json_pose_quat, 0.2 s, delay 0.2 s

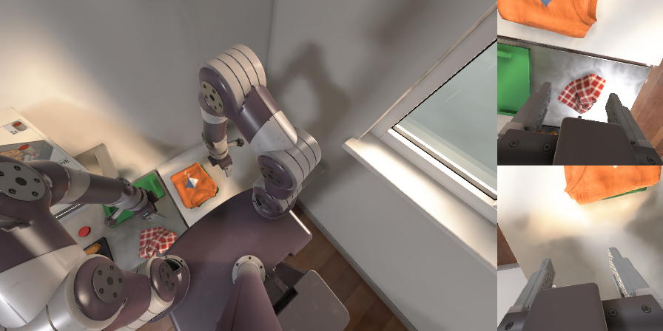R 312 -146 239, 0 0 -100, 100 -1 0, 80. L 317 164 240, 0 0 -100, -100 1 0, 80. Base. Camera -9 -38 895, 35 -27 -89, -61 -79 0
{"right": {"position": [0.312, -0.146, 0.239], "rotation": [0.002, -0.709, -0.705, -0.001], "gripper": 0.080}, "left": {"position": [0.317, 0.164, 0.240], "rotation": [0.000, 0.705, -0.709, -0.001], "gripper": 0.080}, "base": [0.000, 0.000, 0.000]}

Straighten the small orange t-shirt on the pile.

{"right": {"position": [0.308, -0.154, 0.241], "rotation": [0.002, -0.709, -0.705, 0.004]}, "left": {"position": [0.313, 0.169, 0.241], "rotation": [0.000, 0.705, -0.709, -0.004]}}
